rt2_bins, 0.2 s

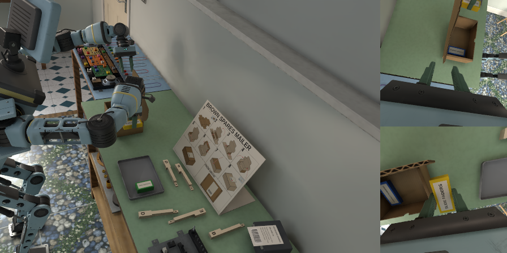R 574 -168 111, -1 -1 -100, -2 -100 1, 39. L 656 164 206, -1 -54 -84, -100 2 0, 41. Base. Camera 174 -1268 1017, 44 66 -61, 88 -45 14

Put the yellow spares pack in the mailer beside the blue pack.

0 132 179 126 129 128 129 170 128 128 128 128 127 128 160 128 128 128
